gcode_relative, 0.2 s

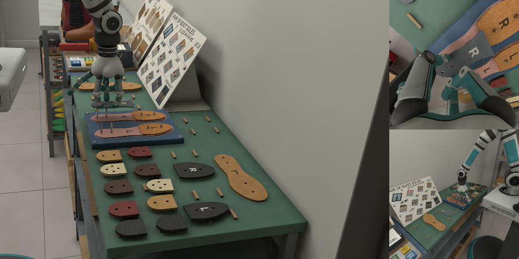R 407 150 84, 0 0 -100, 8 -100 0, 46, tips 0 -26 147, -20 7 94, 18 26 148, -21 28 147, -112 -36 129. Base. Camera 393 -1233 641, 19 89 -42, 98 -18 8

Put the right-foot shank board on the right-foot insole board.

G91 G1 X-0.3 Y0.4 Z-2.4 A0.0 B0.0 C0.0 S30.9
